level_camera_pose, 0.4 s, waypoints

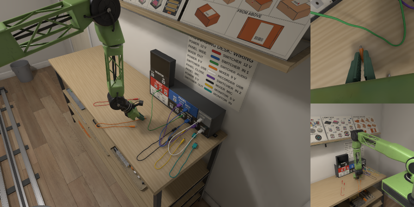R -65 852 861, 57 80 20, 33 0 -94, 9. Base. Camera 1676, 1 65 76, 100 -1 0
R484713465557580520533500406009 B500500500

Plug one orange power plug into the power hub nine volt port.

R482705470556579523538500408000
